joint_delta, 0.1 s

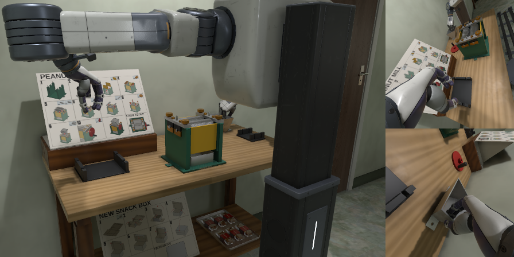R joints 53 26 -15 29 63 -71 -122, 695 -396 842, 40 -16 -90, 5 99 -16, 0, tips 15 40 124, 23 53 125, 7 53 125, -10 40 64, -21 39 57. L joints 101 97 -106 115 112 -57 -45, 407 389 1047, 0 0 -100, -57 82 0, 33, tips 15 -23 124, 24 -71 126, 6 -71 125, -10 -40 66, -21 -39 60. Torso joints 775. Base. Camera -586 644 1261, 81 -52 -28, -54 -84 1

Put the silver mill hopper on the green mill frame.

R502500501499502495496500t506539476i495482491m498480487r500500497l501501498 L500500500500500500500501t500500500i500499499m500500500r500500500l500500500
